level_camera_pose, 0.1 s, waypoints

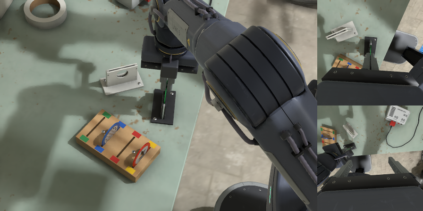R 109 601 752, 0 100 0, 26 0 96, 110. L 71 798 597, 0 100 0, 100 0 -9, 1. Camera 884, 6 83 56, 100 -7 0
R527650438500600500526500596110 L518699399500600500600500491001

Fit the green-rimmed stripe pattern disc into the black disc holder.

L518703399500600500600500491000
